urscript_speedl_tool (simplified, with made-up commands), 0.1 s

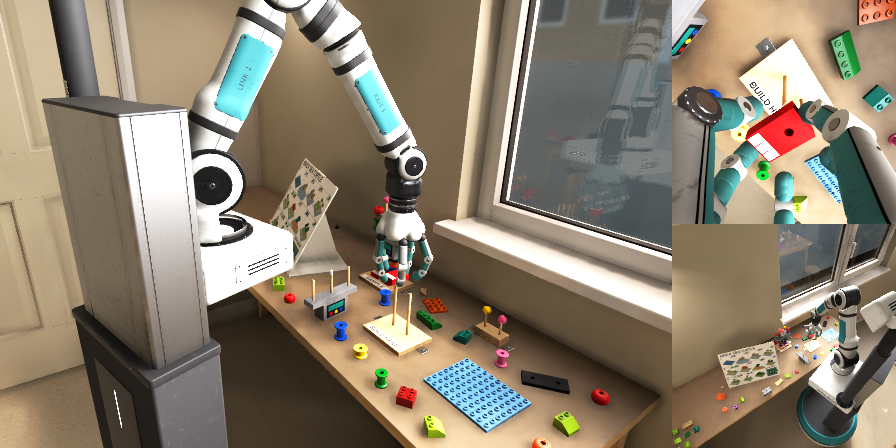R 145 454 909, 0 100 0, 58 0 -82, 65, tips 0 -41 147, 31 -9 154, 24 32 146, -24 33 147, -30 -9 154. Base. Camera 619, 0 35 94, 100 -1 0

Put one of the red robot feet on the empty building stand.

speedl(in_tool([0.009, -0.026, 0.045, -0.05, -0.01, 0.00]), a=5)
rq_move(151)
set_thumb([0.000, 0.000, 0.000])
set_index([0.000, 0.000, 0.000])
set_middle([0.000, 0.000, 0.000])
set_ring([0.000, 0.000, 0.000])
set_little([0.000, 0.000, 0.000])
set_base([0.000, 0.000, 0.00])
